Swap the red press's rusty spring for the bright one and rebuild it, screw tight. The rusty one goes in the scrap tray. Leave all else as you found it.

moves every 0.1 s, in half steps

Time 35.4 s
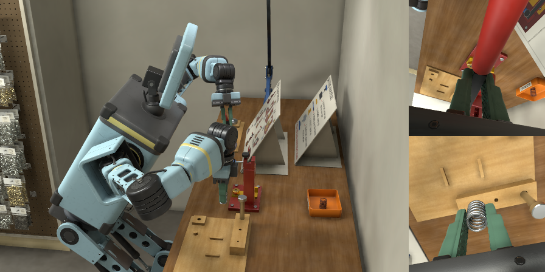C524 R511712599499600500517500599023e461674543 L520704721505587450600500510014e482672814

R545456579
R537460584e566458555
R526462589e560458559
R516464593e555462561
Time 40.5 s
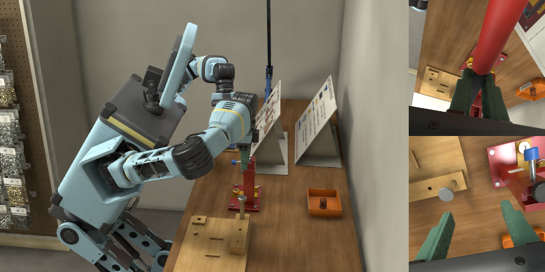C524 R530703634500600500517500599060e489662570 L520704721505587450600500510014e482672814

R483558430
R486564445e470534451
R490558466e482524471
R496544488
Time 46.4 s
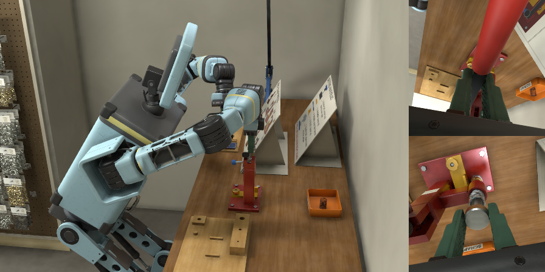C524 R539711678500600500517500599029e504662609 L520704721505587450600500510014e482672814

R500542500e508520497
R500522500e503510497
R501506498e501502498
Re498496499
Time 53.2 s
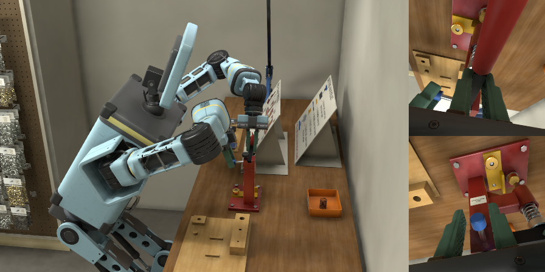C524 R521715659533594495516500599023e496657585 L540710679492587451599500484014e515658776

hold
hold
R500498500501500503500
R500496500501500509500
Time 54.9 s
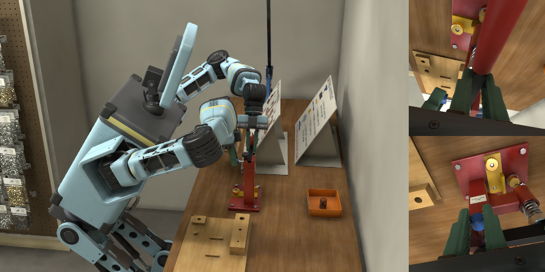C524 R524714659522597496516500599016e497659585 L540710679492587451599500484014e515658776

R512500498
R512500498
R512500498
R512500498
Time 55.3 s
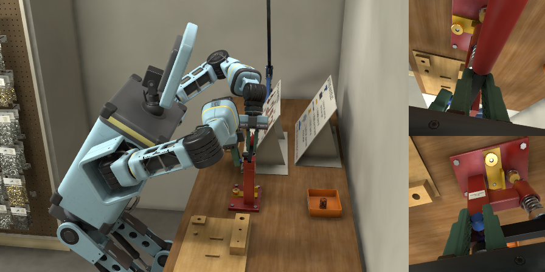C524 R527714659522597496516500599016e497660585 L540710679492587451599500484014e515658776

R510500497
R510500497
R509500499
hold
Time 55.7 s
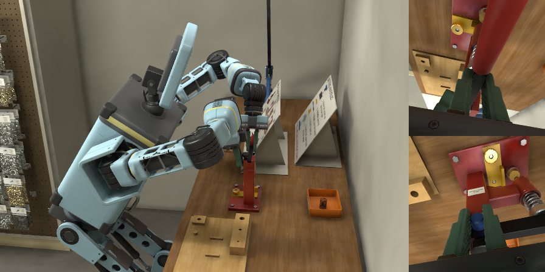C524 R528714658522597496516500599016e497661585 L540710679492587451599500484014e515658776

hold
R502500501500500500500
hold
hold
hold
R500500500
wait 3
R500500500500500500520 L500500500500500500520
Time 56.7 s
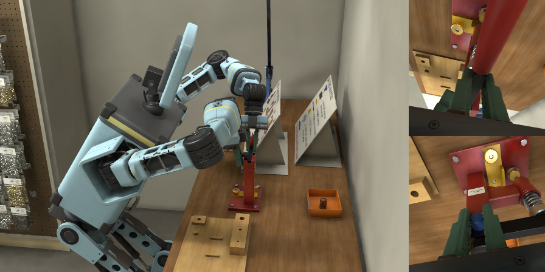C524 R528714658522597496516500599016e497661585 L540710679492587451599500484014e515658776

hold
hold
hold
R500498500500500500508 L499498502
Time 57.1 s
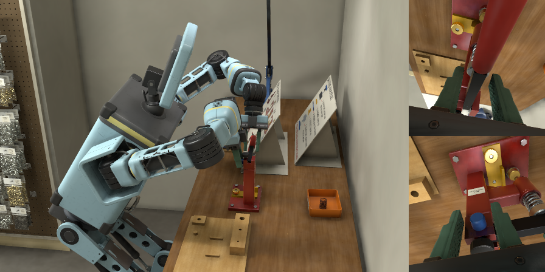C524 R528714658522597496516500599036e497661585 L540710678492587451599500484034e515658776

R497486501 L501482509
R495470502 L499462519500500500526
R497464501503500510500 L486452544
R507466499503500519500 L471452566
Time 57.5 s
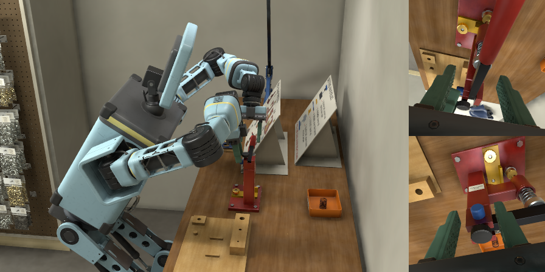C524 R528707658517599497516500599044e497659585 L538702686492587451599500484059e512656781

R517478496504500523500 L459462578
R521494496504500523503 L453470582499500502500
R519502497503500519500 L451472584
R514504497501500513495 L452474580
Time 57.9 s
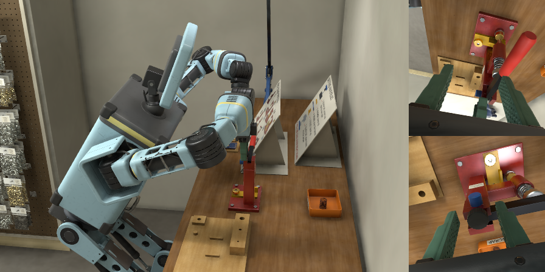C524 R532706658502600500516500599047e499662588 L528695704492586450599500484060e500659797

R507502499 L462480562
L474488541
L485494520
L495498507
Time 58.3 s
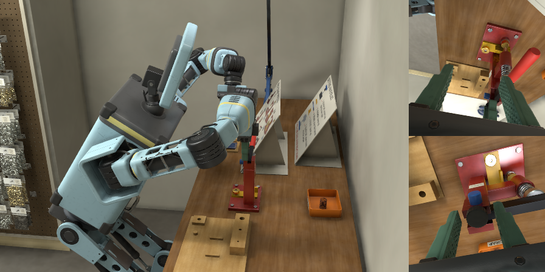C524 R532706658500600500516500599042e500662588 L523693712492586450599500484060e492663805

hold
R500500500502500501460
R500500500502500501460
R500500500500500500466
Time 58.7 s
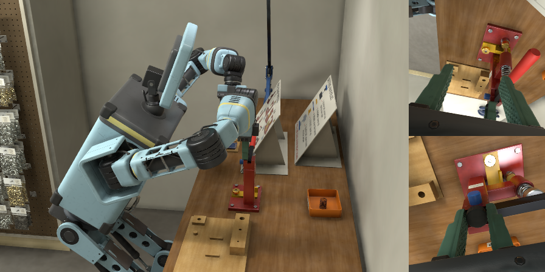C524 R532706658500600500516500599024e500662588 L523693712492587451599500484060e492663805

hold
hold
hold
R500500500500526500500
R500500500500554500500e493484501
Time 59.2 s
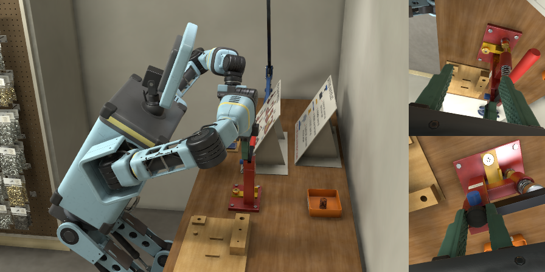C524 R532706658500600500530500595024e499662588 L523693712492587451599500484060e492663805

R500500500500576500500
R500500500500592500500
R500500500500596500500e490476504
R500500500500592500500
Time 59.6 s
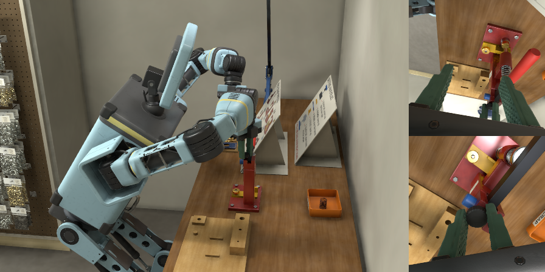C524 R533706658500600500584500555024e497657589 L523693712492587451599500484060e492663805

R500500500500580500500
R500500500500566500500
R500500500500554500500e492484503
R501500498500542500500
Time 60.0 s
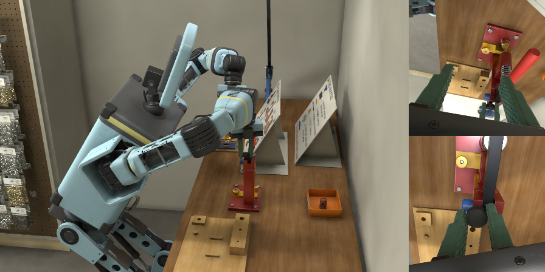C524 R533706658500600500599500513024e496654590 L523693712492587451599500484060e492663805

R498498499500524500500
hold
hold
hold
R500498500500502500520
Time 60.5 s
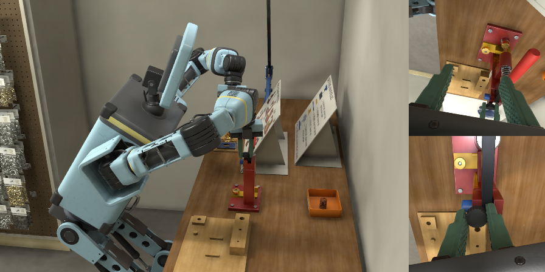C524 R533706658500600500600500506024e495653590 L523693712492587451599500484060e492663805

hold
hold
R500500500
R500490500500500500506
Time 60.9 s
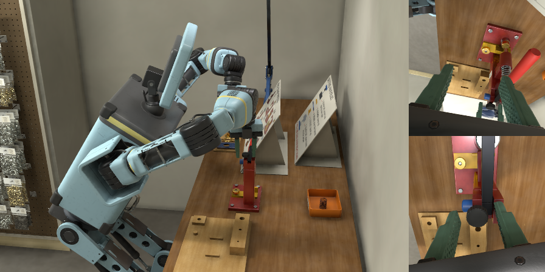C524 R533706658500600500600500505044e495653590 L523693712492587451599500484060e492663805

R498472499
R489458495500494500530
R470452490500484500500
R451454482500476500500e474478474
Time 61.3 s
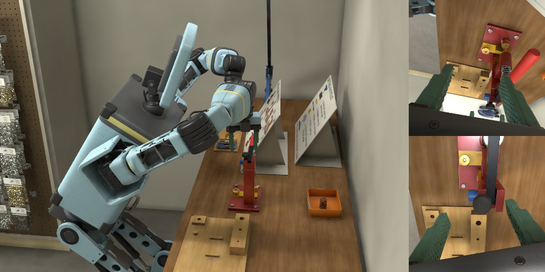C524 R529698657500600500599500511079e493650589 L523693712492587451599500484060e492663805

R441464480500470500500e473486465
R437474479500468500500e485508462
R442478478500470500500e489514463
R449482481499474502500
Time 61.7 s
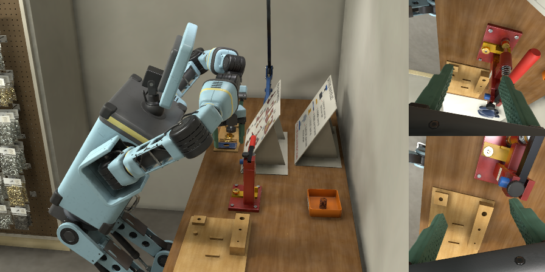C524 R516691652501600500594499534080e488650580 L523693712492587451599500484060e492663805

R462486487499480502500
R477492493499488502500 L500500500
R491496496
R498500499
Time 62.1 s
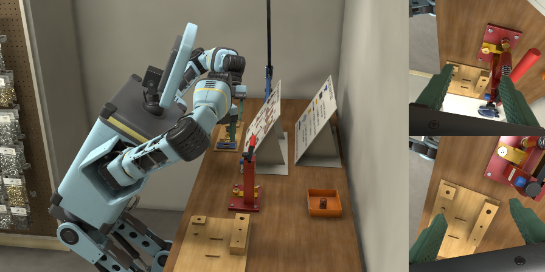C524 R510689650500600500590500543080e487650578 L523693712492587451599500484060e492663805

R500500500500500500500
hold
hold
hold
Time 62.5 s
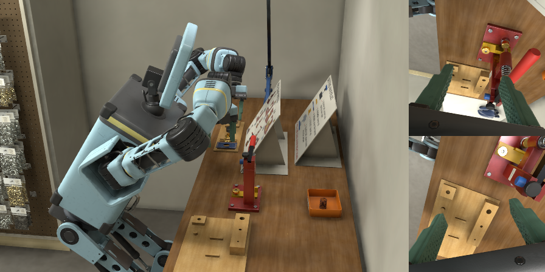C524 R510689650500600500590500543080e487650578 L523693712492587451599500484060e492663805

hold
hold
hold
hold
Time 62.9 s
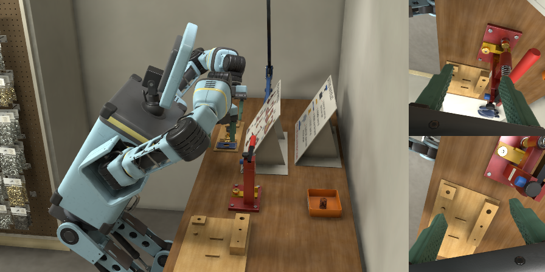C524 R510689650500600500590500543080e487650578 L523693712492587451599500484060e492663805

done
